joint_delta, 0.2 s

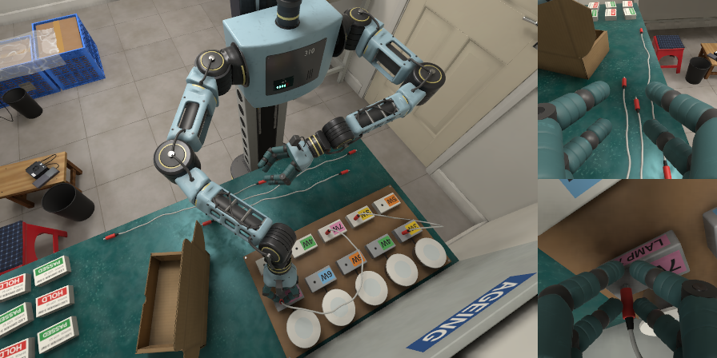R joints 77 46 -84 77 64 -69 -24, 637 -307 53, 39 -10 -92, 49 87 11, 3, tips 19 -10 131, 19 10 131, -19 13 131, -19 -12 131. L joints 84 19 -94 108 96 -20 74, 350 -208 190, -8 -91 -40, -100 10 -2, 28, tips 19 22 131, 19 -22 131, -19 -22 131, -19 22 131. Torso joints 644. Base. Camera 660 -373 816, -41 22 -88, 45 89 2

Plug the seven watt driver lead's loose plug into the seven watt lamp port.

R534452493450504422484511t500495500i500506500m500502500r500497500 L500501500501499501500501i500500500m500500500r500500500 B500500500
